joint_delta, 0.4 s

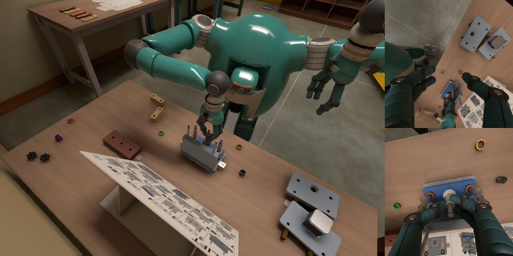R joints 92 47 -69 113 -89 91 -163, 392 -69 124, 0 0 -100, 37 93 0, 5, tips 0 -12 145, 12 10 146, -12 11 146. L joints 111 83 -59 121 -55 105 83, 319 224 333, 0 0 -100, 98 21 -1, 50, tips 0 34 146, 12 -33 147, -12 -33 146. Torso joints 473. Base. Camera 851 4 682, -63 -19 -75, -34 94 6

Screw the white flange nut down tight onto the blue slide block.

R504498489502499495951495t500512494i500491496m500490496 L501500500499500501500499t500499500i500500500m500501500 B500500500
